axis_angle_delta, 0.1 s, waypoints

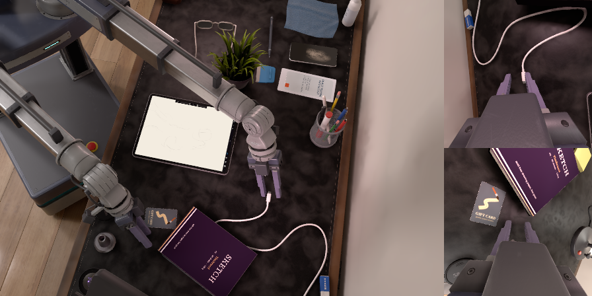R 779 26 40, 47 13 -87, 84 -37 40, 30. L 856 368 43, 50 -6 -86, -67 -66 -34, 30. Camera 1117 -27 1274, -33 26 -91, 55 83 4

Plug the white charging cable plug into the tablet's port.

right position: 0.1 0.1 0.0; rotation: -0.13 0.83 -0.54 0.6
left position: 0.0 -0.1 -1.1; rotation: -0.72 0.69 0.04 15.6
